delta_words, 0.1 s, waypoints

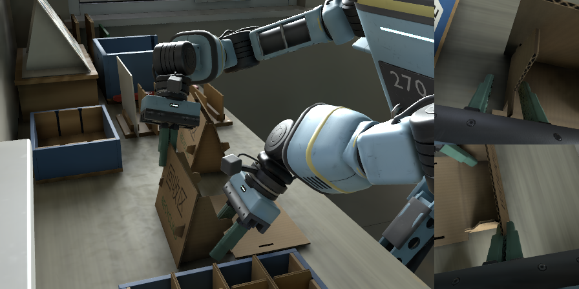R -99 408 866, -7 84 -54, -93 -25 -28, 2. L -4 478 687, -61 77 -17, -27 0 96, 41. Camera 1268, 0 40 92, 100 0 0

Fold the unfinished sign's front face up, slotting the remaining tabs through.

R right 1 down 1 tipaway 1 close 2 L right 18 up 19 away 7 tipnear 3 cw 7 open 11
